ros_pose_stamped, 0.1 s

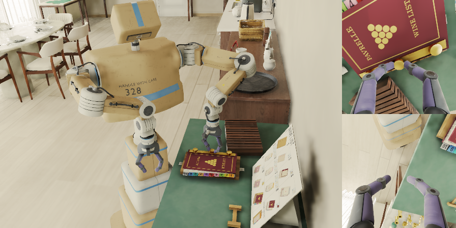R 331 -103 136, 0 0 -100, 39 92 0, 36, tips 0 -27 146, 0 26 147. L 274 252 75, -1 -1 -100, -87 -48 1, 19, tips 0 18 146, 0 -17 146. Base. Camera 1366 -468 1007, -79 37 -48, 45 89 -6
right_pose: {position: {x: 0.3305, y: -0.1028, z: 0.1357}, orientation: {x: -0.201, y: -0.980, z: 0.001, w: 0.002}}
right_gripper: {position: 0.0359}
right_thumb: {thumb_x: 0.0000, thumb_y: -0.0266, thumb_z: 0.1461}
right_index: {index_x: 0.0000, index_y: 0.0259, index_z: 0.1466}
left_pose: {position: {x: 0.2740, y: 0.2520, z: 0.0748}, orientation: {x: 0.862, y: -0.508, z: 0.000, w: 0.005}}
left_gripper: {position: 0.0185}
left_thumb: {thumb_x: 0.0000, thumb_y: 0.0180, thumb_z: 0.1460}
left_index: {index_x: 0.0000, index_y: -0.0171, index_z: 0.1459}
base: {forward: 0.0000, left: 0.0000, turn_left: 0.000}

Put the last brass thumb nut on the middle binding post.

right_pose: {position: {x: 0.3306, y: -0.1030, z: 0.1357}, orientation: {x: -0.201, y: -0.980, z: 0.001, w: 0.002}}
right_thumb: {thumb_x: 0.0000, thumb_y: -0.0273, thumb_z: 0.1461}
right_index: {index_x: 0.0000, index_y: 0.0267, index_z: 0.1465}
left_pose: {position: {x: 0.2743, y: 0.2530, z: 0.0759}, orientation: {x: 0.867, y: -0.499, z: 0.000, w: 0.002}}
left_gripper: {position: 0.0035}
left_thumb: {thumb_x: 0.0000, thumb_y: 0.0120, thumb_z: 0.1440}
left_index: {index_x: 0.0000, index_y: -0.0097, index_z: 0.1434}
